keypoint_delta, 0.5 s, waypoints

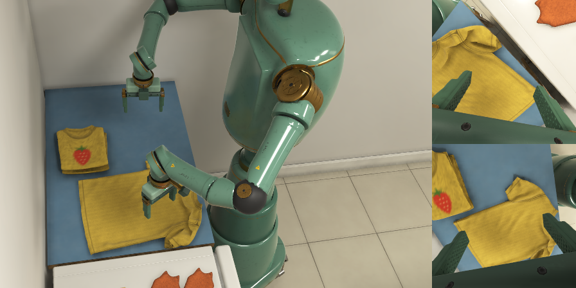R -124 1319 1369, 0 100 0, 99 0 14, 110. L -40 1383 1006, 0 100 -1, -70 -1 -72, 92. Base. Camera 1620, 7 73 68, 100 -10 0

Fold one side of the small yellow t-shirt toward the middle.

R500500500 L550549518531499485466500514
